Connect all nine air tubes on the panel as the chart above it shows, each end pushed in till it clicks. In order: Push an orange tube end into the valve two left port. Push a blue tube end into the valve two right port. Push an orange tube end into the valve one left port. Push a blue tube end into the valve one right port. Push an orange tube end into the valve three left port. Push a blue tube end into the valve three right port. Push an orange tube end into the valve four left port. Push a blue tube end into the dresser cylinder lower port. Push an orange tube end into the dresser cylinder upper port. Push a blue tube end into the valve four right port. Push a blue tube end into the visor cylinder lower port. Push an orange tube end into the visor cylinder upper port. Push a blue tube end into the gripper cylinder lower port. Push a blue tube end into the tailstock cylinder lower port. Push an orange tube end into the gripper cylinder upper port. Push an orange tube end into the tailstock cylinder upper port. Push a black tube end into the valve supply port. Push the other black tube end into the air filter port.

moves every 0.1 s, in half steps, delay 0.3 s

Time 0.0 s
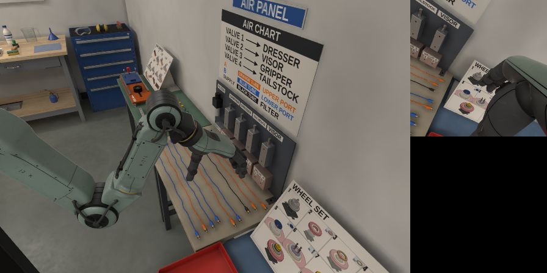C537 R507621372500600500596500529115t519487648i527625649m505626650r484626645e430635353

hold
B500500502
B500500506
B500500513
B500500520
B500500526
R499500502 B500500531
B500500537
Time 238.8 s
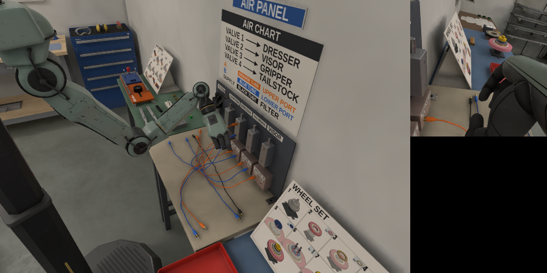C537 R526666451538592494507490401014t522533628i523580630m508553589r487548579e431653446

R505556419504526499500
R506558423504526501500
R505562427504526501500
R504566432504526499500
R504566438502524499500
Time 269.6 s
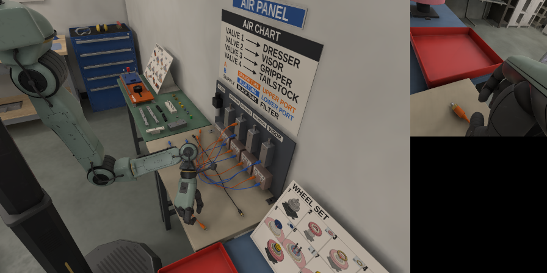C537 R492710395528595486457500410010t522536629i523577630m508553589r486549579e402668419

hold
R509506495
R520516490500502500500
R526522488500506500500
R526524488
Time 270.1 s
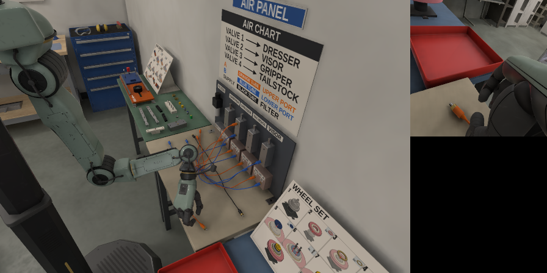C537 R493711394528595486457500410010t522536629i523577630m508553589r486549579e402668419

R519524492500502500500
R509520495500502500500
R501518498
R500518500
R500516500
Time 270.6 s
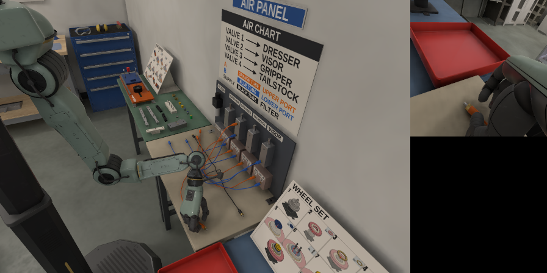C537 R498717392527595485454500411010t522536629i523577630m508553589r486549579e408667419

R500512500
R499508498
hold
hold
Rt500501500i500499500
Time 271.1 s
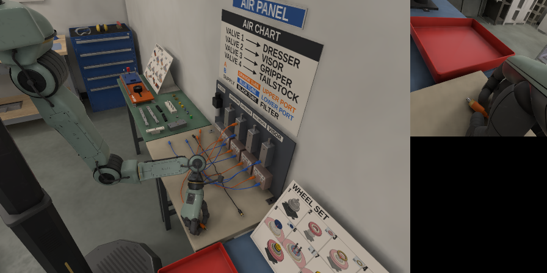C537 R498721391527595485453500411010t522536628i523577630m508553589r486549579e408667419

Rt500504500i500496500
hold
Ri501495500
Ri501495500
Rt500501500
Rt500502500i500498500
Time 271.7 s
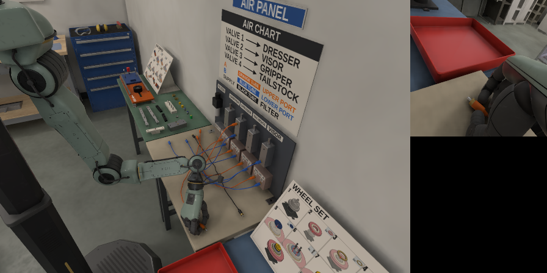C537 R498721391527595486453500411005t522539628i524573630m508553589r486549579e408667419

Rt500500499i500498499
Rt500502499i500496498m500500497r500500497
Rt501505498i501494497m500500496
R501500502t501505498m500500496r500500496
Rt501507498i501494498m500500496r500500497
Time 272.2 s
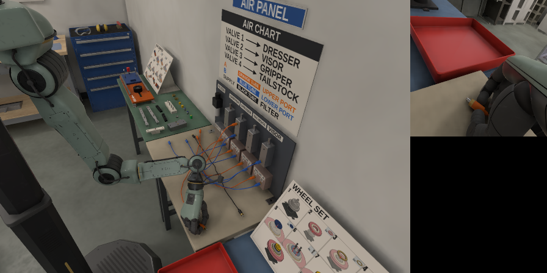C537 R498721391527595485453500411002t522540628i524570630m508553589r486549579e408667419

Rt500504499i500496499m500500496r500500497
Rt500502500i500498500m500500496r500501497
Rm500500496r500501497
R500500500r500501497
R500494500r500501498
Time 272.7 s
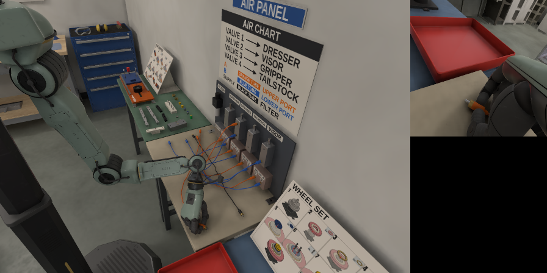C537 R498721391527595485453500411000t522541628i524568630m508553581r486549573e408667419

R502484501
R505472503t501504499i501496499
R507464504500498500500
R508454506500494500500
R511444507501488502500
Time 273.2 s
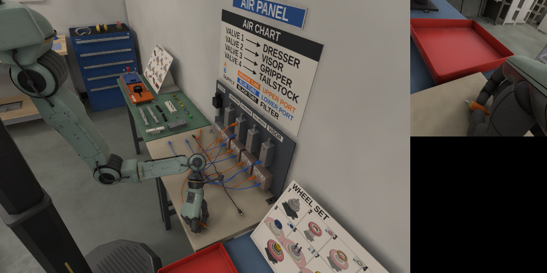C537 R499717392527595485453500411000t522541628i524568631m508553579r486551570e409667420

R514432511501480502500
R517422514500474500500t501504498i500496497
R520416519500472500500i500496498
R524414524500470500500t501505498m500501499r500501499
R528414529500468500500i501495498m500501498r500501498
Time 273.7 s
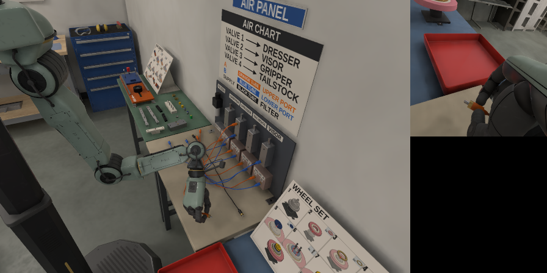C537 R502703394528595489465500406000t522541629i525568631m508553579r486551570e409667420

R531418534499468502500t501506498i501494497
R535424540499468502500t501507497
R538430543500470500500t501506497m500500499r500500499
R542438548502470499500t502505498i501495497
R546444555502468499500t502503499i501497498
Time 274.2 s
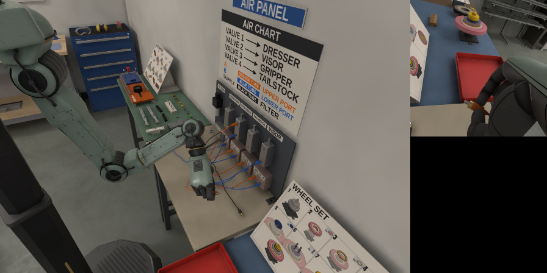C537 R510677403529596498497499400000t522542628i525567631m508554577r486552568e416664422

R553454559500468500500t501503499m500500501r500500501
R558464562501470502500m500500502r500499502
R565474562500470500500
R568484559502472499500t501504498i500495498
R567496555502480499500t501505498m500500499r500501499
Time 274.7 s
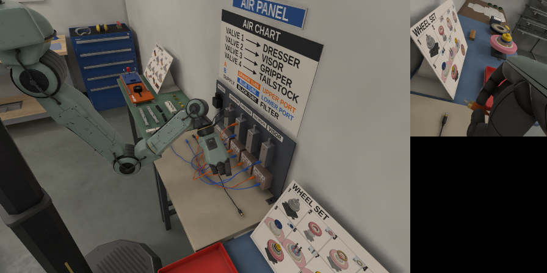C537 R524663419527596507526500403000t522541628i525568631m508554577r486551568e428659427

R565502549502486499500t501506497i501494497
R560508540t501507497m500500498
R551510531501498498500t502507497i502493496r500500499
R538508522i501493496
R522506512t502508497
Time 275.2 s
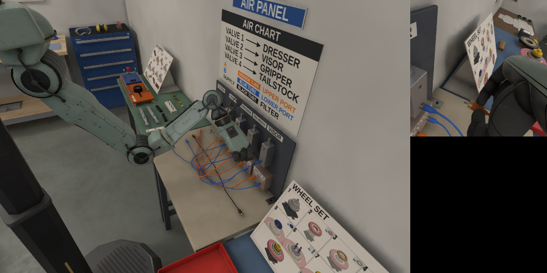C537 R541662433524596512542500409000t522542628i525567631m508554577r486552568e438653432

R510502505
R502502499t501506498i501494497
Rt501504499i501496498
Rt501503499m500500501r500500501
Rm500500502
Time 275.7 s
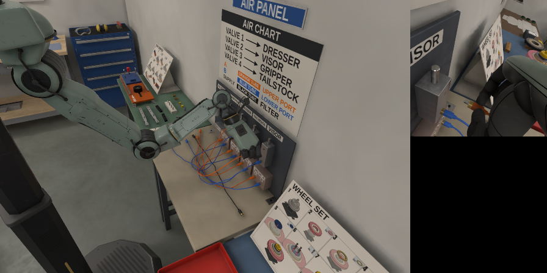C537 R548663437525596512543500409000t522542628i525567631m508554576r486551567e443648434

R500500500t502505498r500499502
R507500504t502507497i501493497
R515500508500498500500t502509496i501492496r500500499
R520500511500496500500m500500499
R522500512499496498500
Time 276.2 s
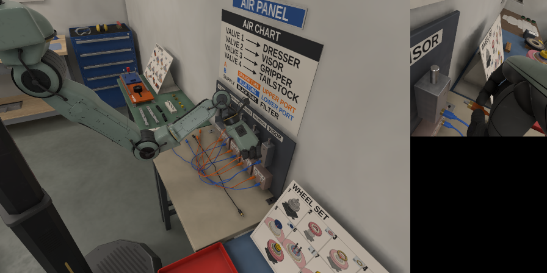C537 R549663437525596512542500409000t523542629i525567631m508554578r486551569e444648434

R520500511m500500498
R515500508
R510500505
R507500504
R507500504
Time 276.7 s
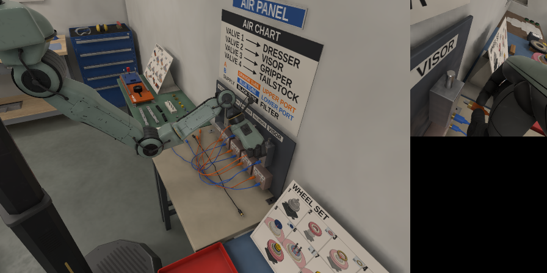C537 R554664440525596512544500410000t523542628i525567631m508554576r486551568e446646436

R507500504
R507500504
R507498504
R508498506t502509496i502491495r500501499
R510500505500498500500t502511495i502490494
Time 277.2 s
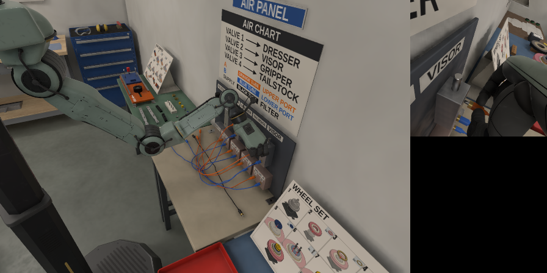C537 R556664441525596512544500410000t522542628i525567631m508554576r486551568e448644436

R512500507t503513494i503488493
R515500508t503514493i503486492
R518500511t504515493i502484491
R519498513t505517492i502483490
R518500511t504516492
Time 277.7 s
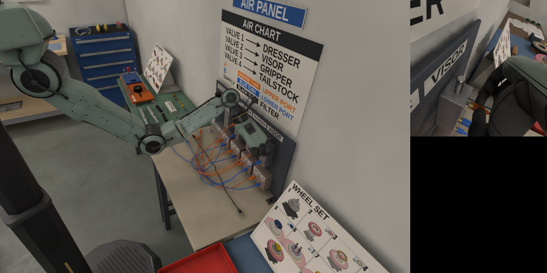C537 R557664441525596513545500411000t521543628i526567631m508554576r486552567e450643437

hold
R506502505
R501502504
R501502504
R501502502
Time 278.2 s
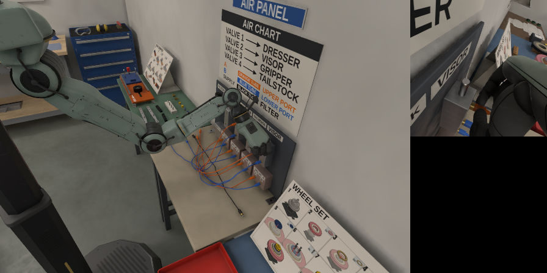C537 R559663442526596513545500411000t520543628i525567631m508554576r486552567e450642437

hold
hold
R503502503t503513494i503487493
Rt501504498i501495498
Rt500499500i499500500
Ri498501500
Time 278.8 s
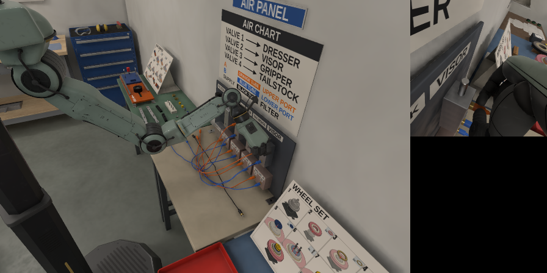C537 R559663442526596513545500411000t520543628i525567631m508554576r486552567e450642437

Rt500499500
Ri499501500
Rt500497500i499503499
Rt501492502i498508499m500499504r500498504
Rt502493500i499508499m500499507r500497507
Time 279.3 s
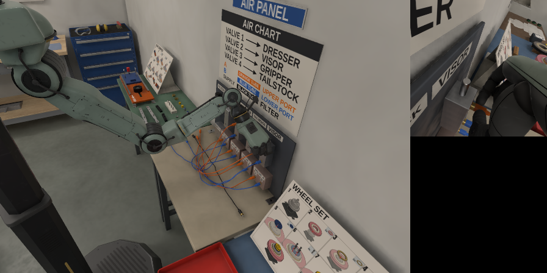C537 R559663442526596513545500411001t520541628i525569632m508554576r486552567e450642437

Rt502497500i500504500m500501508r500497508
Rt501502499m500500507r500499507
R495496497i500499500m500500506r500500505
R493492496m500499505r500500503
R486486494r500500502
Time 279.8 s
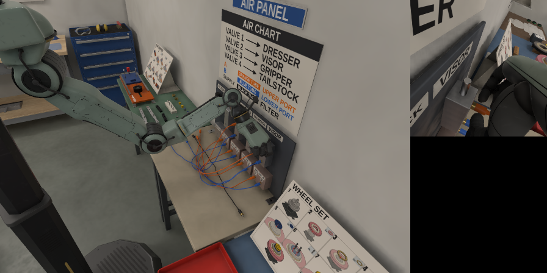C537 R559664442525596513545500411012t522535629i524577631m508553583r486549575e450642437

R479482494
R470484492
R462484493500498500500
R450486494500492500500
R439488500500486500500
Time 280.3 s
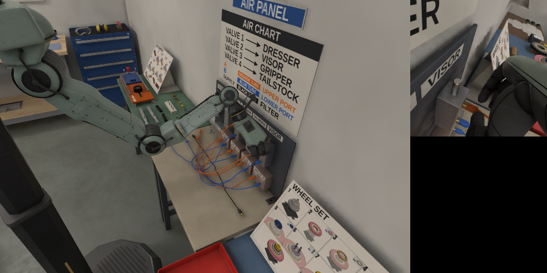C537 R555660441526596513545500411008t522537628i523576631m508552589r486549579e449644437

R430490509500480500500
R422492517500474500500
R418498527502472499500
R416502534502472499500
R416506540500470500500
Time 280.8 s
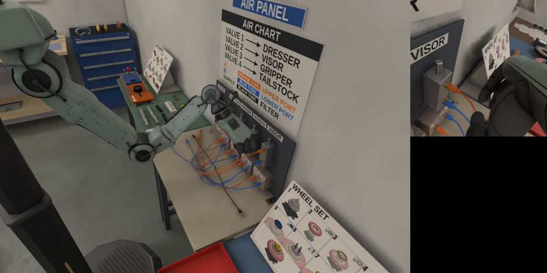C537 R537657442525595517558499419008t522537628i523576631m508552589r486549579e435654433

R420508545500470500500
R421512551502470499500
R424516554502470499500
R427518556502470499500
R428520557502470499500
